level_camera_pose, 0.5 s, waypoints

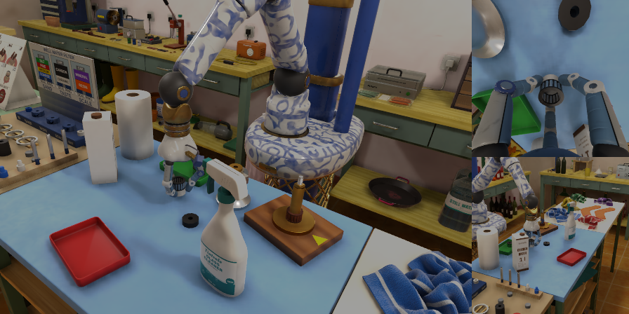R -114 469 710, 1 100 0, -99 1 -16, 30, tips 0 -22 146, 20 12 146, -21 12 146. Base. Camera 502, 3 47 88, 100 -6 0
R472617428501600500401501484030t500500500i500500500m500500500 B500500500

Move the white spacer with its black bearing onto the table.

R472621428501600499401501483016t500507497i490494496m510495496
